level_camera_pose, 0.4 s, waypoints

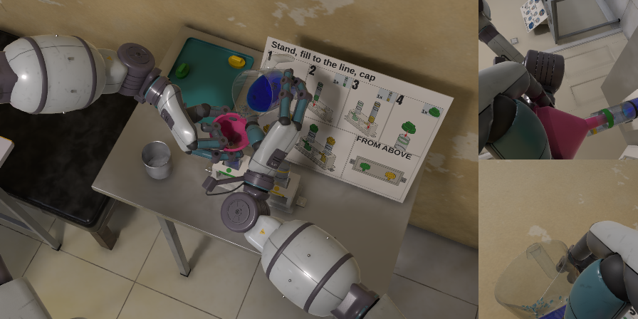R 59 976 601, -8 4 100, 72 -69 8, 83, tips 21 5 153, 28 113 158, 5 105 154. L -18 1053 542, 94 33 6, -7 1 100, 46, tips 22 -12 153, 22 -101 155, 9 -55 80. Camera 1281, 0 91 42, 100 1 0
R515744400492504600572431508083t500500500i500500500m500500500 L496763386594533506493501600046t500500500i500500500m500500500

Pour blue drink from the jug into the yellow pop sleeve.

R514742400492495600564423501068t503537497i500491501m500490498 L496763386594533506493501600031t501492500i501508500
